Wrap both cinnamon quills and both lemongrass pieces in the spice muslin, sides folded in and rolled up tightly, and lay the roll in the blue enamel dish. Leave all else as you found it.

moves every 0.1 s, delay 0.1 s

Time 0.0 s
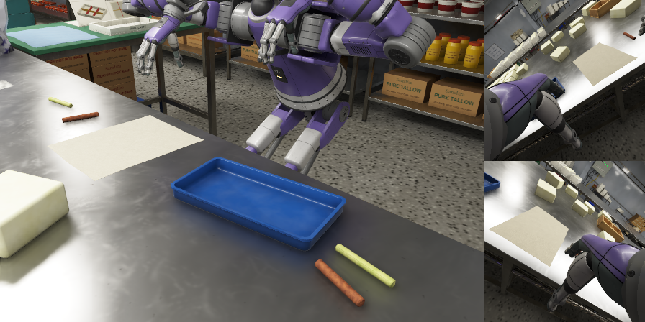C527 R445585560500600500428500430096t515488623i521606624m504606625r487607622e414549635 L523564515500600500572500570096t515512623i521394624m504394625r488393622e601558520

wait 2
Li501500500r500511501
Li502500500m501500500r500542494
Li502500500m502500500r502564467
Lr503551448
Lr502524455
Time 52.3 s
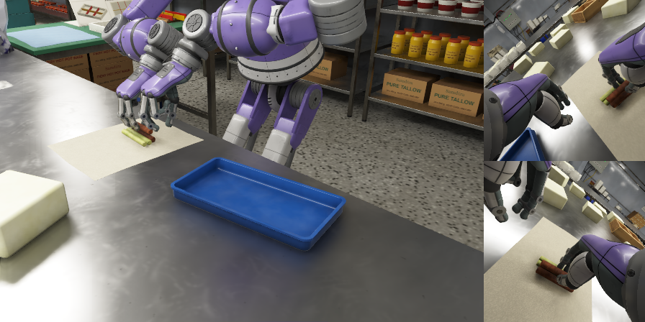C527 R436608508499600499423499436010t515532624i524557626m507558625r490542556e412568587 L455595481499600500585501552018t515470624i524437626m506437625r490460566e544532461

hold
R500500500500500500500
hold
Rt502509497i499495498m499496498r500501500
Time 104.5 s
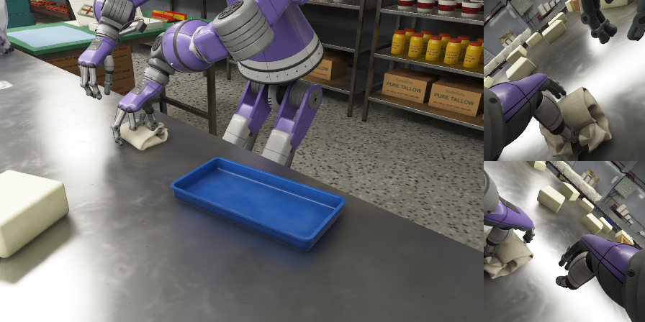C527 R408593531499600499451499413021t515529625i524565626m506565625r490540566e400552626 L434613506500600500573500568085t515504625i524403626m506403625r490460566e501541469

hold
L500500500500500500500
hold
hold
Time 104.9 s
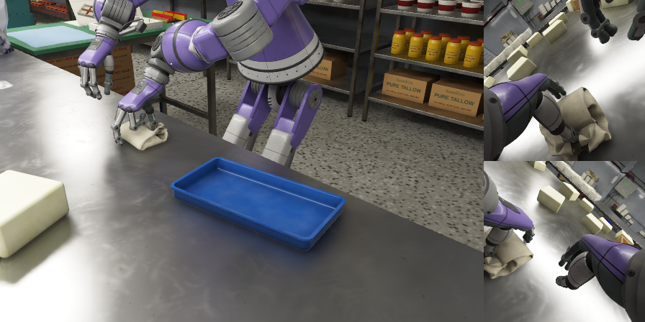C527 R408593531499600499451499413021t515529625i524565626m506565625r490540566e400552626 L434613506501600500573500568085t515503625i524403626m506403625r490460566e500542469

hold
Lt500498500i500502500m500503500
Lt500492500i500508500m500508500
Lt500489500i500511500m500512500
Lt500489500i500511500m500512500
Lt500489500i500511500m500512500
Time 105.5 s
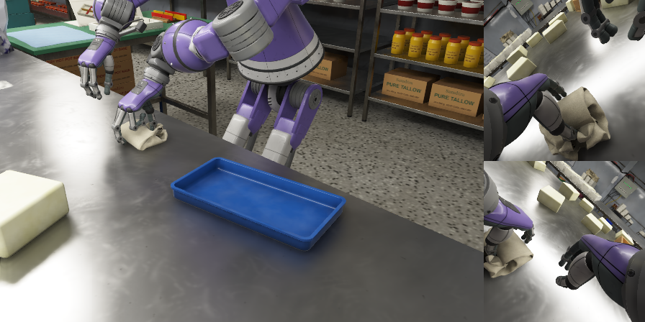C527 R408593531499600499451499413021t515529625i524565626m506565625r490540566e400552626 L434612506500600500573500568071t515497625i524411626m506411625r490460566e501541469

Lt500489500i500511500m500512500
Lt500490500i500512500m500512500
Lt500490500i500512500m500512500
Lt500490500i500513500m500513500
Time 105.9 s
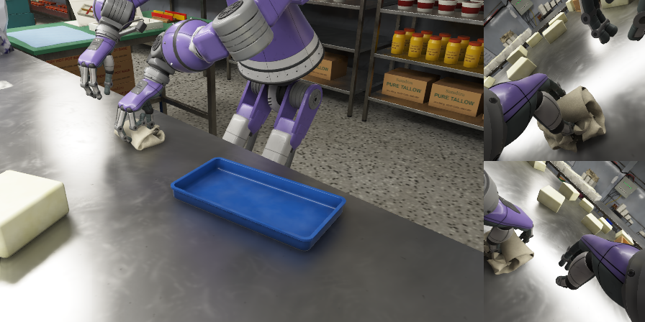C527 R408593531499600499451499413021t515529625i524565626m506565625r490540566e400552626 L434612506500600500573500568045t515485625i524424626m506425626r490460566e501541469

Lt500501499i500514499m500514499
Lt500495499i499504499m500504498
Lt501487498i499505498m500505497r500500498
Lt501479498i499505498m500505497r500500497
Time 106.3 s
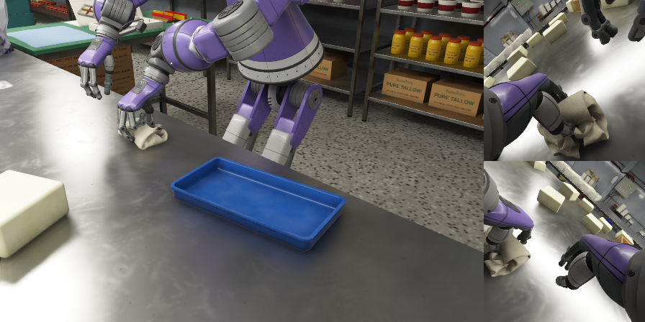C527 R408593531499600499451499413021t515529625i524565626m506565625r490540566e400552626 L434612506500600500573500568042t515491625i524434626m507434627r490460566e501541469

hold
Lr500500497
Lr500500497
hold
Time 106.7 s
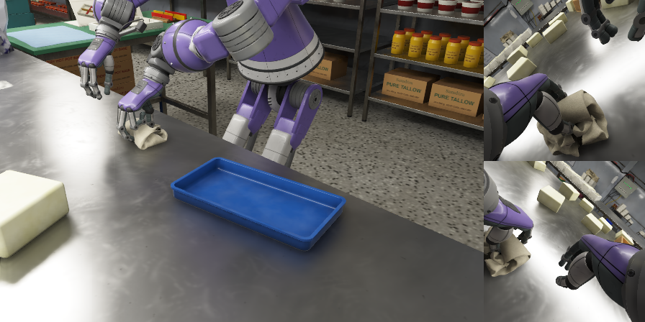C527 R408593531499600499451499413021t515529625i524565626m506565625r490540566e400552626 L434612506500600500573500568040t515487625i524432626m507432626r490459563e501541469

Lr500500497
hold
Lr500499497
hold
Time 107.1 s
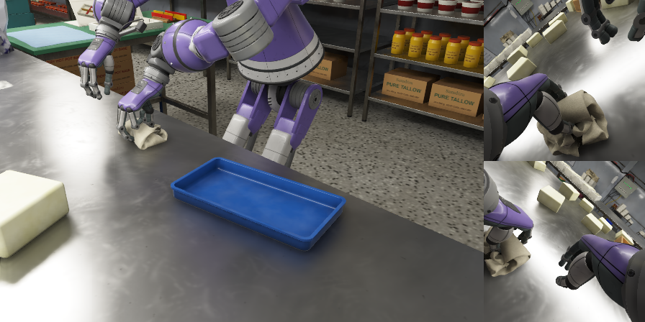C527 R408593531499600499451499413021t515529625i524565626m506565625r490540566e400552626 L434612506500600500573500568040t514487625i524432626m507432626r490459559e501541469

Lr500499498
Lr500499498
hold
Lr500499499
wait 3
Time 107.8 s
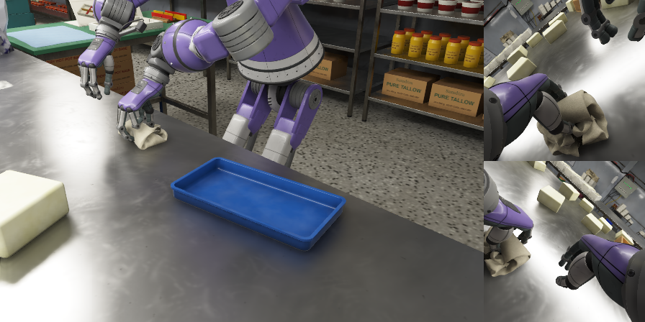C527 R408593531499600499451499413021t515529625i524565626m506565625r490540566e400552626 L434612506500600500573500568040t514487625i524432626m507432626r490457556e501541469

hold
hold
hold
hold
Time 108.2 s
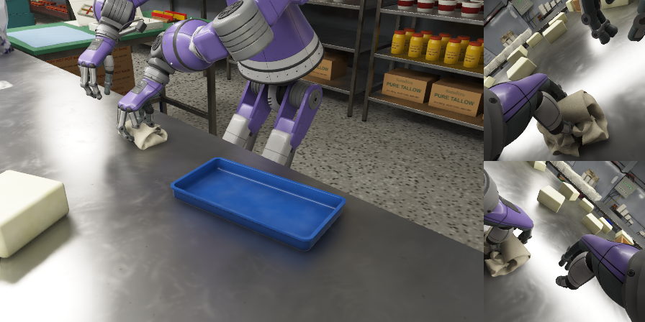C527 R408593531499600499451499413021t515529625i524565626m506565625r490540566e400552626 L434612506500600500573500568040t514487625i524432626m507432626r490457556e501541469

hold
hold
hold
hold
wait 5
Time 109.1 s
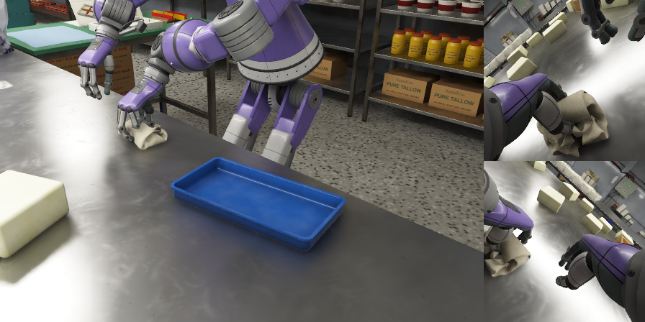C527 R408593531499600499451499413021t515529625i524565626m506565625r490540566e400552626 L434612506500600500573500568040t514487625i524432626m507432626r490457556e501541469

hold
hold
hold
hold
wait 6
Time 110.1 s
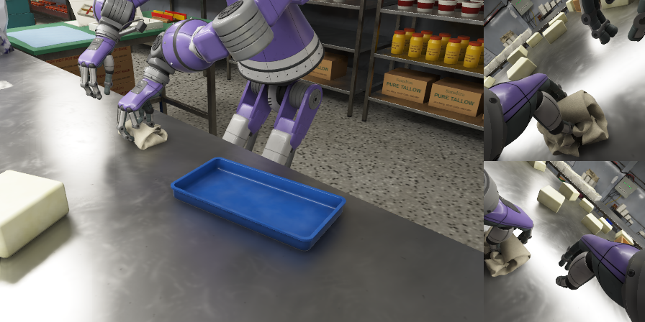C527 R408593531499600499451499413021t515529625i524565626m506565625r490540566e400552626 L434612506500600500573500568040t514487625i524432626m507432626r490457556e501541469

hold
hold
hold
hold
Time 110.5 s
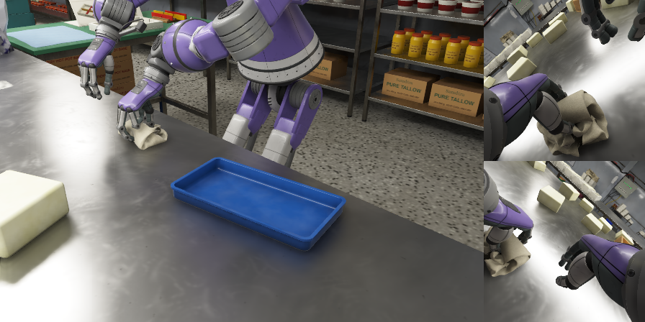C527 R408593531499600499451499413021t515529625i524565626m506565625r490540566e400552626 L434612506500600500573500568040t514487625i524432626m507432626r490457556e501541469

hold
hold
hold
hold
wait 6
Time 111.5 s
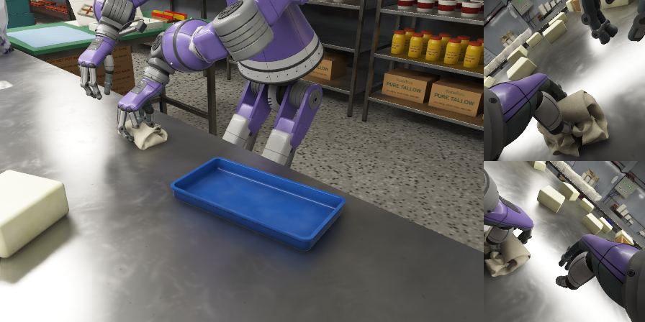C527 R408593531499600499451499413021t515529625i524565626m506565625r490540566e400552626 L434612506500600500573500568040t514487625i524432626m507432626r490457556e501541469

hold
hold
hold
hold
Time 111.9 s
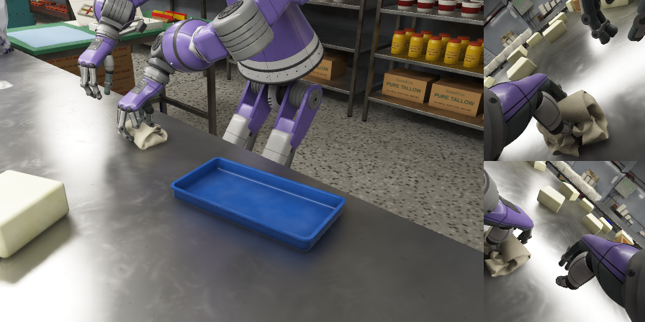C527 R408593531499600499451499413021t515529625i524565626m506565625r490540566e400552626 L434612506500600500573500568040t514487625i524432626m507432626r490457556e501541469

hold
hold
hold
hold
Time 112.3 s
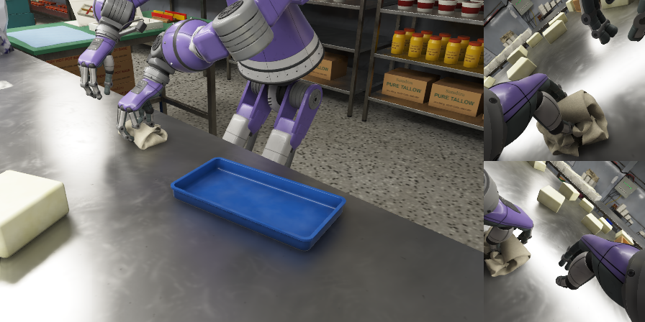C527 R408593531499600499451499413021t515529625i524565626m506565625r490540566e400552626 L434612506500600500573500568040t514487625i524432626m507432626r490457556e501541469

hold
hold
hold
hold
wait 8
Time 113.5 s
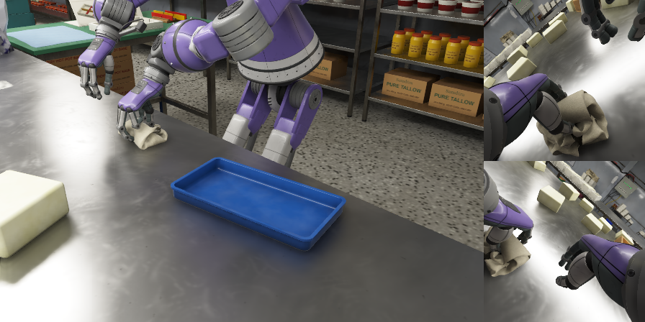C527 R408593531499600499451499413021t515529625i524565626m506565625r490540566e400552626 L434612506500600500573500568040t514487625i524432626m507432626r490457556e501541469

hold
hold
hold
hold
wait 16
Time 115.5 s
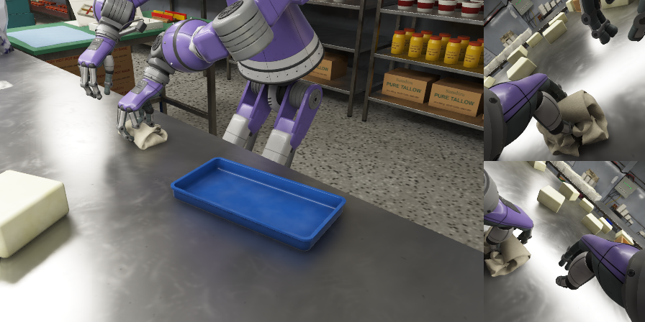C527 R408593531499600499451499413021t515529625i524565626m506565625r490540566e400552626 L434612506500600500573500568040t514487625i524432626m507432626r490457556e501541469

hold
hold
hold
hold
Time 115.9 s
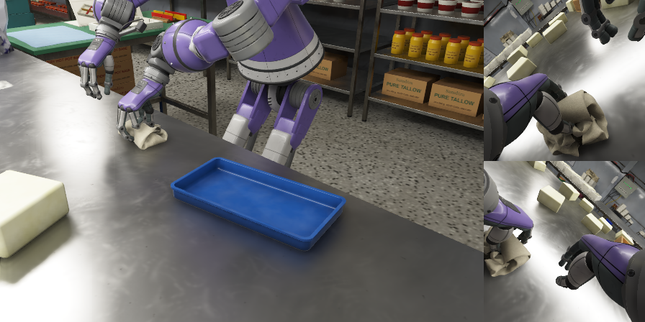C527 R408593531499600499451499413021t515529625i524565626m506565625r490540566e400552626 L434612506500600500573500568040t514487625i524432626m507432626r490457556e501541469

hold
hold
hold
hold
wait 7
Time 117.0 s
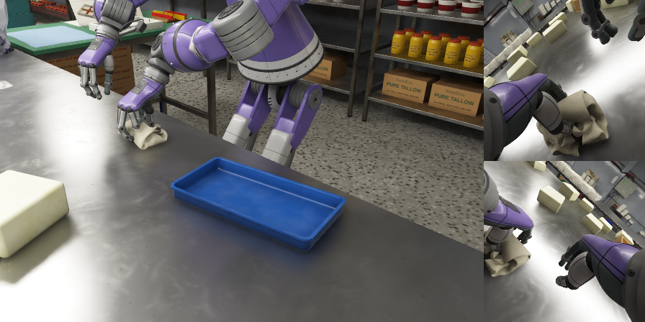C527 R408593531499600499451499413021t515529625i524565626m506565625r490540566e400552626 L434612506500600500573500568040t514487625i524432626m507432626r490457556e501541469

hold
hold
hold
hold
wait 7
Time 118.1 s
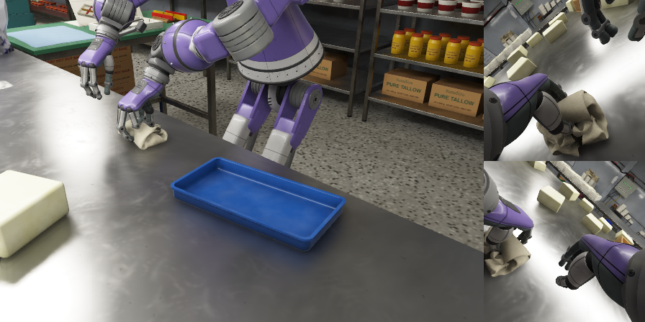C527 R408593531499600499451499413021t515529625i524565626m506565625r490540566e400552626 L434612506500600500573500568040t514487625i524432626m507432626r490457556e501541469

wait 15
L500503501499500501500t502481497i498508498m499508497
L501504501498500502500t502478496i498510497m499510496
Lt502477496
Lt501486497i499507498m500506498
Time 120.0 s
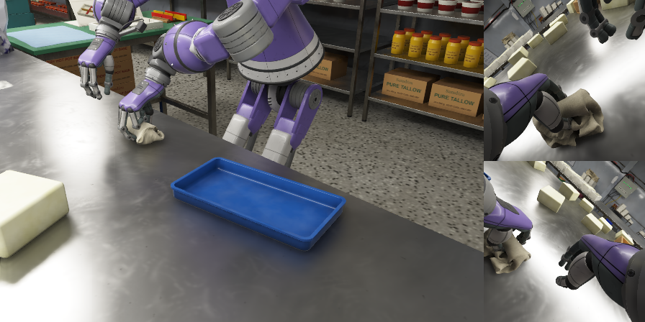C527 R408593531499600499451499413021t515529625i524565626m506565625r490540566e400552626 L435613507499600498573502568018t516472622i523439624m506439623r490457556e501542470

Lm500504499
Li500506499
Lt501491498m499505499
Lt501490498i500506499
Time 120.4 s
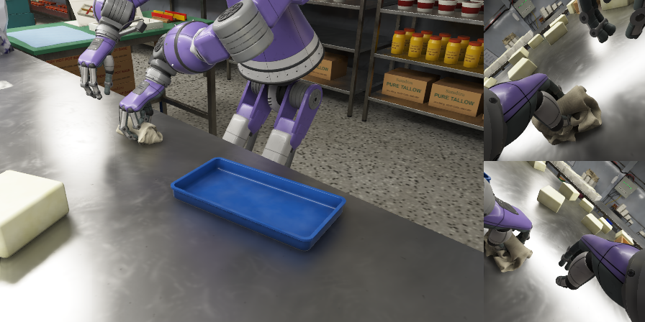C527 R408593531499600499451499413021t515529625i524565626m506565625r490540566e400552626 L435613507499600498573502568015t516470622i523440624m506440623r490457556e501542470

Lt501489498i499506499m500506499
Li499507499
Lt501487497m500507499
Li499508498
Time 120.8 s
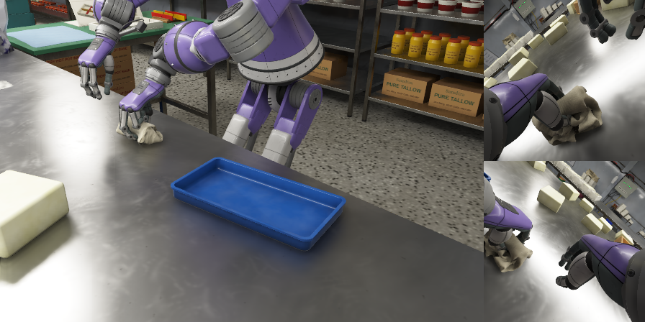C527 R408593531499600499451499413021t515529625i524565626m506565625r490540566e400552626 L435613507499600498573502568014t516471623i523441625m506441624r490457556e501542470

Lt501486496m499508498
Lt501485496i499508497
hold
Li499508498m500508497
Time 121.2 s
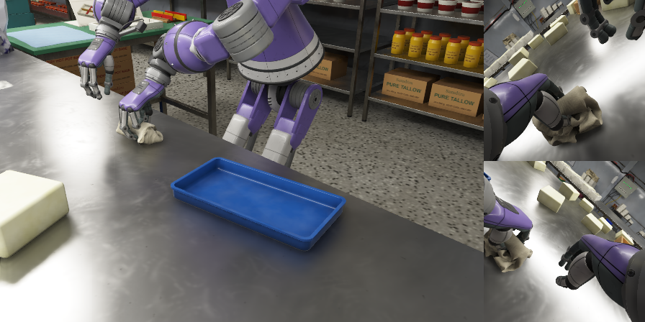C527 R408593531499600499451499413021t515529625i524565626m506565625r490540566e400552626 L434613507498600498573503568014t516471624i524442625m506442625r490457556e501542470

Lt501484496
hold
Li498509497m499509497
Lt501483495
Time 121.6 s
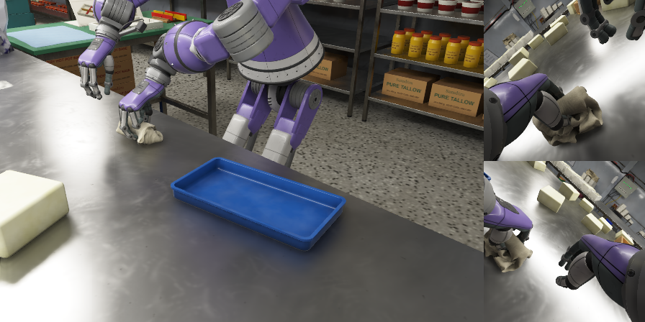C527 R408593531499600499451499413021t515529625i524565626m506565625r490540566e400552626 L434613507498600498573503568014t516471624i524443625m506442625r490457556e501542470

hold
hold
L501499500499500501500t501483496
L501494500t501484496m500508497
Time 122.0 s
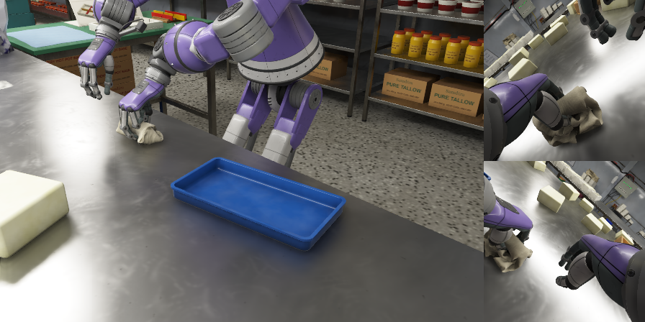C527 R408593531499600499451499413021t515529625i524565626m506565625r490540566e400552626 L434613507498600498573503568014t516472624i523443625m506443625r490457556e501542469

L500486500498500502500
L500478500498500503500
L500475500497500504500e499488496
L500476500497500503500e498487497
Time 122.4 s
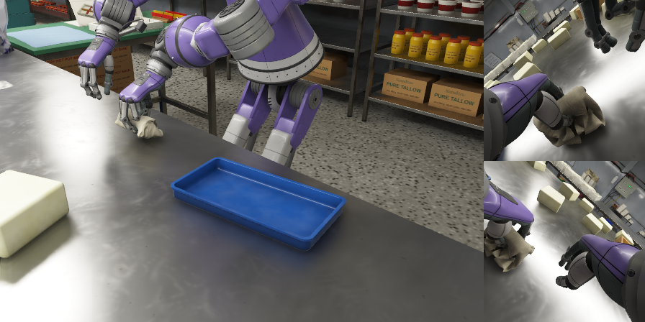C527 R408593531499600499451499413021t515529625i524565626m506565625r490540566e400552626 L435606507495600495573507568014t516472624i523443625m506443625r490457556e501541469

L500481501498500502500e498490498
L500486501499500502500
Lt501484496
hold
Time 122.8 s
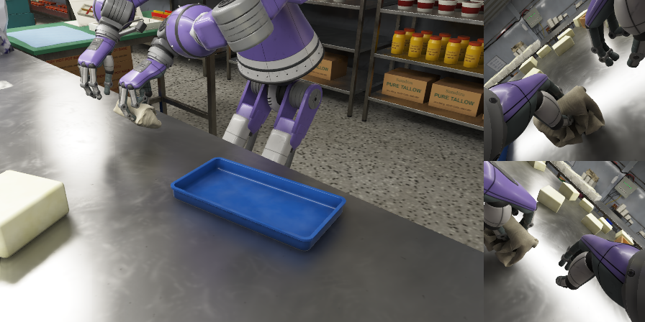C527 R408593531499600499451499413021t515529625i524565626m506565625r490540566e400552626 L435599507492599493573511568014t516472624i523443625m506443625r490457556e500537468

hold
L503498495499499500500
L507495490498499501500
L513491482497499503500
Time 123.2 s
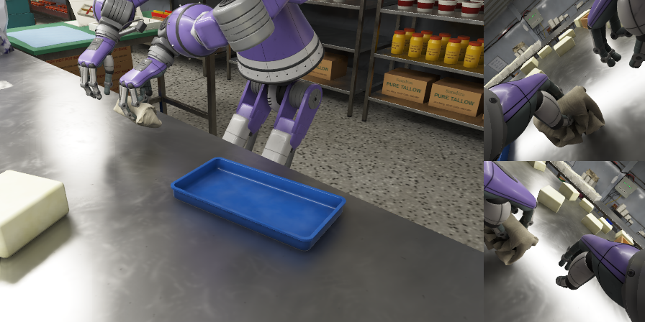C527 R408593531499600499451499413021t515529625i524565626m506565625r490540566e400552626 L435598505491599492572512568014t516472625i523443625m506443625r490457556e501536467

L518489475496498504500e526490487
L523486468495497505500e534486485
L526485464494497505500e541485486
L529486460493497506500e548486488
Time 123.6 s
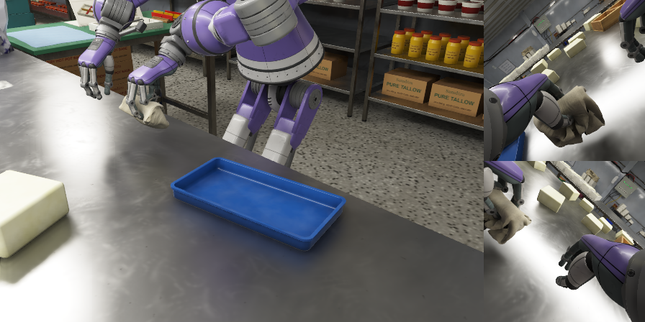C527 R408593531499600499451499413021t515529625i524565626m506565625r490540566e400552626 L443593494486598485569521569014t516472625i523443625m506443625r490457556e511533462

L529489460493496506500e550489491
L530493460493496506500e551491496
L529495459493497506500e552492500
L530498459492497506500e552493503
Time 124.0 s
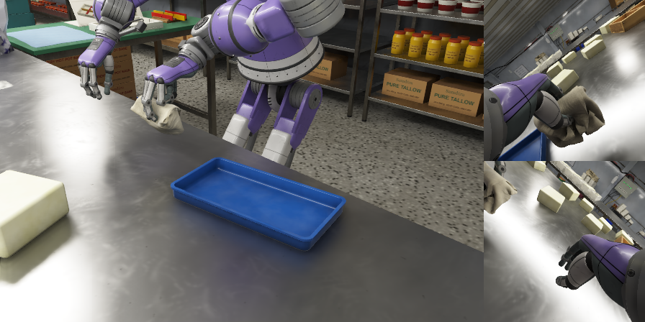C527 R408593531499600499451499413021t515529625i524565626m506565625r490540566e400552626 L456589475477594474563535570013t516472624i523443625m506444625r490457556e537527459

L530501459493497506500e550495507
L530501459493497506500i499508498e548493510
L530501458493497506500
L530500458492496506500m500507497
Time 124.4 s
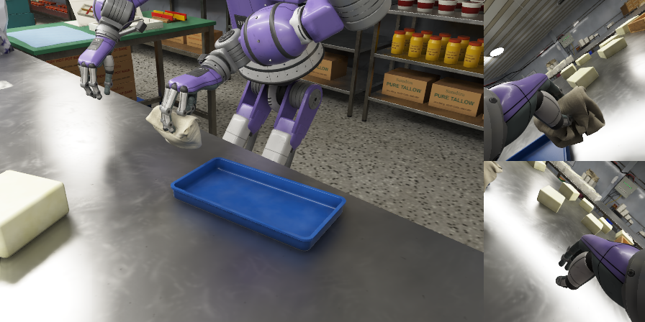C527 R408593531499600499451499413021t515529625i524565626m506565625r490540566e400552626 L466589460471589465557545568013t516472625i524443626m506444625r490457556e552525461

L530502459492496506500t501486496
L530502458492497506500t500487497i499507498m499506498
L530502459493497506500
L528503462493497506500
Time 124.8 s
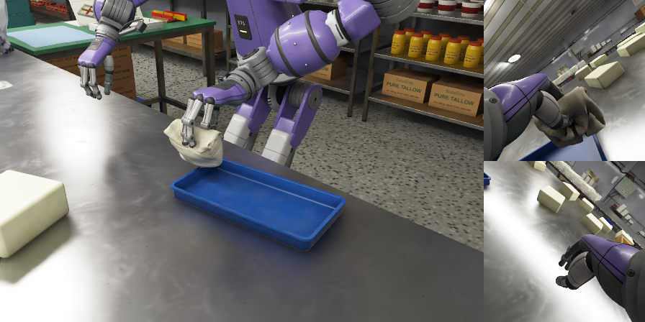C527 R408593531499600499451499413021t515529625i524565626m506565625r490540566e400552626 L480589440465581453549558565013t515472625i524444626m506444625r490457556e570523468

L526506463493497505500t501489498i499505498m500505498
L524509465493498504500t501490498
L523510467494498504500r500500501
L521510471495498504500t501491498i499504499m500504499r500501502
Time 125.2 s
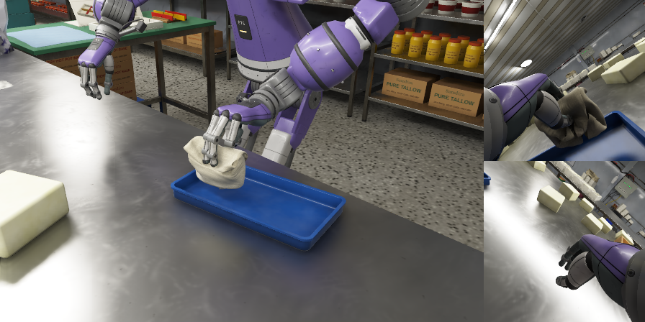C527 R408593531499600499451499413021t515529625i524565626m506565625r490540566e400552626 L489592427462575445543567561013t515473625i524445625m506445625r490457556e574523470

L519509474495498504500t500494499i499503500m500503500r500501503
L513506482m500503499r500501504
L508504488498499501500
Li500503499r500501503
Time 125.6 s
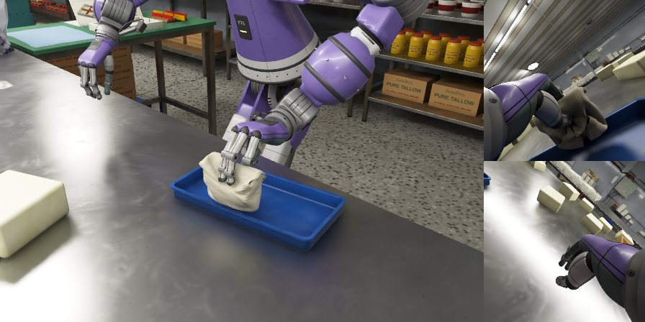C527 R408593531499600499451499413021t515529625i524565626m506565625r490540566e400552626 L495595417460570441539572558009t515470625i524445626m506447625r490458560e573524471

L501501498r500501503
Li500502499
Lr500500502
hold
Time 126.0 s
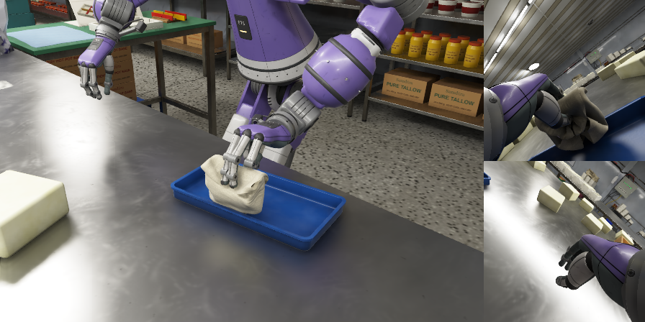C527 R408593531499600499451499413021t515529625i524565626m506565625r490540566e400552626 L496595416460569440539572558008t515470624i524447625m507447625r490459563e573524470

Lt500498500r500500501
Lr500500501
Lm500501500
hold
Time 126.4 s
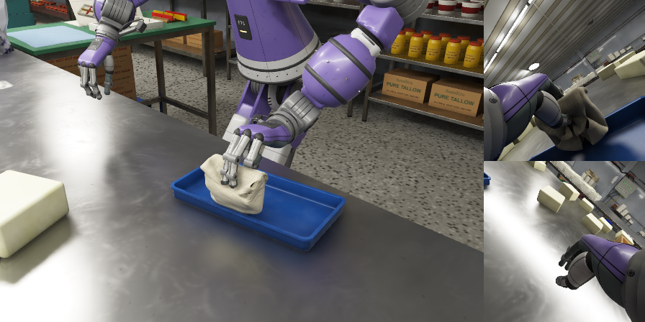C527 R408593531499600499451499413021t515529625i524565626m506565625r490540566e400552626 L496595416460569440539572558010t514471625i524446626m507447625r490459564e573524470

Lt501496499
Lr500500501
hold
hold
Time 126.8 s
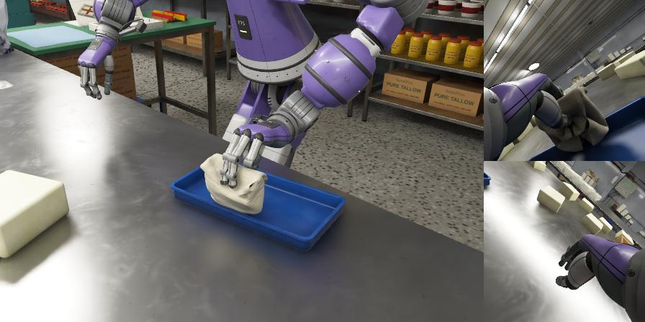C527 R408593531499600499451499413021t515529625i524565626m506565625r490540566e400552626 L496595416460569440539572558010t515471625i524446626m507447625r490459565e573524470

hold
hold
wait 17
R503501501t500496500i500504500m500504500 L499497504501501499500
R508503502500502500500t500490500i500509500m500510500 L497493508503502498500
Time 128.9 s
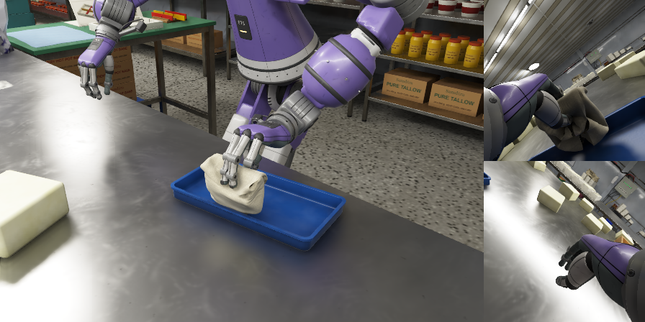C527 R408593531499600499451499413021t515529625i524565626m506565625r490540566e400552626 L496595416460569440539572558010t515471625i524446626m507447625r490459565e573524470

R515505505500505499500t500485500i500514500m500514500 L493488516506503496500
R520507507500507499500t500483500i500516500m500517500 L489487523509504494500
R525509508500509500500t500482500i500517500m500517500 L482487531512505491500
R526509508500510500500t500482500i500518500m500518500 L476490537514505489500
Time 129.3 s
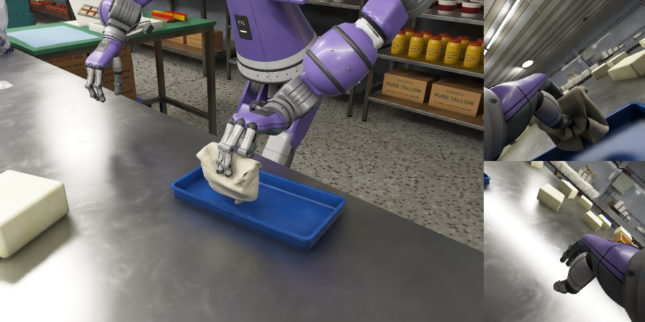C527 R413595533500600499446499416049t515515625i524579626m506579626r490540566e402555625 L493592422462576447545565561010t515471625i524446626m507447625r490459565e577521473

R524508507500509500500t500485500i500518499m500518500 L470493542516504487500
R518506506500506500500t500484498i500515498m500516500 L468497542516504486500
R512504504500504500500 L466500543516504486500e473500482
R506503502 L466501544516504486500
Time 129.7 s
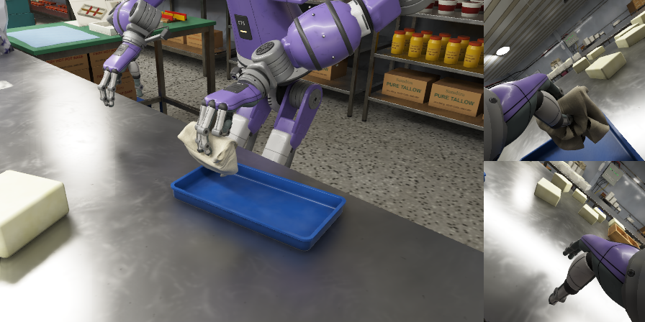C527 R423598536500600499436499423096t515492624i524603625m506604626r490540566e407563623 L481589442476592469559539570010t515471625i524446626m507446625r490459565e573520470

L467501543515504486500
R501500500 L466502544516504485500
L466502544516504485500
L466501543516503486500e442492483
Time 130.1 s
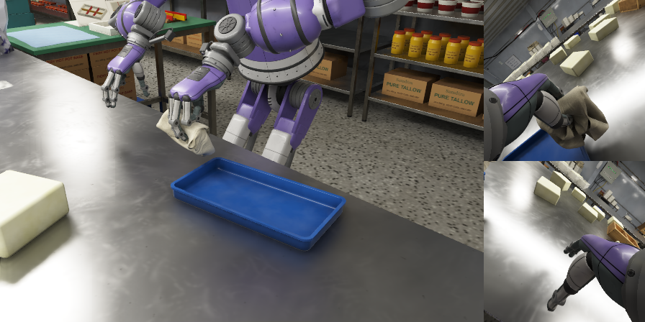C527 R424599536500600499435499424096t515488623i524605624m506606626r490540566e407564623 L469590458492599488568514572010t515471625i524446626m507446625r490459565e559520463

L466502543516503486500
L466503542515503486500
L466506543515502486500
L467508542515501486500e438501504
